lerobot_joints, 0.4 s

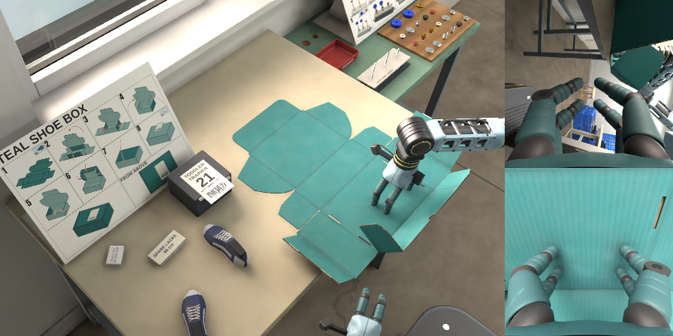R joints 33 12 -55 87 33 -97 143, 429 -33 796, 1 0 -100, 0 -100 0, 84, tips 18 -50 131, 19 50 131, -19 50 131, -19 -50 131. L joints -23 12 20 83 95 -86 66, 304 220 758, 33 -90 -27, 9 -26 96, 13, tips 19 15 131, 19 -14 131, -19 -14 131, -19 15 131. Torso joints 733. Base. Camera 176 762 1866, 42 -45 -79, -73 -69 1
{"right_j1.pos": 33.1, "right_j2.pos": 11.5, "right_j3.pos": -55.2, "right_j4.pos": 86.7, "right_j5.pos": 33.1, "right_j6.pos": -96.9, "right_j7.pos": 142.7, "right_grip.pos": 75, "right_thumb_x.pos": 18.4, "right_thumb_y.pos": -49.7, "right_thumb_z.pos": 131.3, "right_index_x.pos": 18.6, "right_index_y.pos": 50.5, "right_index_z.pos": 131.0, "right_middle_x.pos": -18.6, "right_middle_y.pos": 49.8, "right_middle_z.pos": 130.8, "right_ring_x.pos": -18.6, "right_ring_y.pos": -49.8, "right_ring_z.pos": 131.1, "left_j1.pos": -23.1, "left_j2.pos": 12.2, "left_j3.pos": 20.2, "left_j4.pos": 82.9, "left_j5.pos": 94.8, "left_j6.pos": -86.3, "left_j7.pos": 65.6, "left_grip.pos": 11, "left_thumb_x.pos": 18.9, "left_thumb_y.pos": 14.7, "left_thumb_z.pos": 131.1, "left_index_x.pos": 18.6, "left_index_y.pos": -14.1, "left_index_z.pos": 130.8, "left_middle_x.pos": -18.6, "left_middle_y.pos": -14.4, "left_middle_z.pos": 130.7, "left_ring_x.pos": -18.6, "left_ring_y.pos": 14.7, "left_ring_z.pos": 131.3, "t1.pos": 732.8, "forward.pos": 0.0, "left.pos": 0.0, "turn_left.pos": 0.0}

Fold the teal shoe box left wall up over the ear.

{"right_j1.pos": 32.7, "right_j2.pos": 11.5, "right_j3.pos": -55.5, "right_j4.pos": 85.4, "right_j5.pos": 32.9, "right_j6.pos": -95.7, "right_j7.pos": 142.4, "right_grip.pos": 77, "right_thumb_x.pos": 18.4, "right_thumb_y.pos": -51.2, "right_thumb_z.pos": 131.3, "right_index_x.pos": 18.6, "right_index_y.pos": 51.2, "right_index_z.pos": 131.1, "right_middle_x.pos": -18.6, "right_middle_y.pos": 51.2, "right_middle_z.pos": 131.0, "right_ring_x.pos": -18.6, "right_ring_y.pos": -51.7, "right_ring_z.pos": 131.1, "left_j1.pos": -17.8, "left_j2.pos": 12.9, "left_j3.pos": 18.4, "left_j4.pos": 76.6, "left_j5.pos": 93.8, "left_j6.pos": -85.6, "left_j7.pos": 64.4, "left_grip.pos": 12, "left_thumb_x.pos": 18.7, "left_thumb_y.pos": 14.7, "left_thumb_z.pos": 131.4, "left_index_x.pos": 18.6, "left_index_y.pos": -14.3, "left_index_z.pos": 130.9, "left_middle_x.pos": -18.6, "left_middle_y.pos": -14.4, "left_middle_z.pos": 130.9, "left_ring_x.pos": -18.6, "left_ring_y.pos": 14.7, "left_ring_z.pos": 131.3, "t1.pos": 731.9, "forward.pos": 0.2, "left.pos": 0.0, "turn_left.pos": 0.0}
